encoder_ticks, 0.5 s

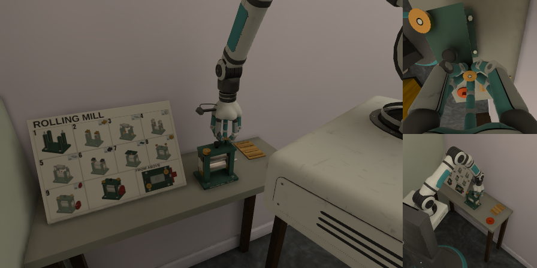R joints 16 51 98 0 31 63, 581 -153 949, 0 0 -100, 18 -98 0, 23, tips 0 -19 147, 18 -7 147, 12 15 147, -10 17 148, -19 -6 147. Torso joints 870. Base. Camera 45 405 1364, 68 -57 -46, -64 -77 0
2235,2630,3161,2047,2398,2765,23,0,-19,147,18,-7,147,12,15,147,-10,17,148,-19,-6,147,870,0,0,2048

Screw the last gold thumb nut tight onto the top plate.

2235,2629,3163,2046,2399,3054,5,0,1,134,-10,6,128,-7,-6,129,3,-11,127,9,-1,129,870,0,0,2048
